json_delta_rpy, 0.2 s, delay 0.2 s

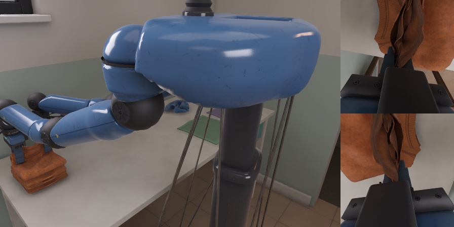R 690 11 894, 4 -2 -100, 96 -29 4, 10. L 724 118 895, 4 -1 -100, -95 30 -4, 17. Base. Camera -190 643 1484, 38 -84 -40, -91 -42 2

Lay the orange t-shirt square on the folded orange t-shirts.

{"right": {"position": {"x": 10.0, "y": -3.2, "z": 2.6}, "rotation": {"roll": -0.8, "pitch": -3.4, "yaw": 0.0}, "grip": 0.53}, "left": {"position": {"x": 10.7, "y": -2.6, "z": 2.8}, "rotation": {"roll": -0.8, "pitch": -3.3, "yaw": -0.1}, "grip": 0.75}}
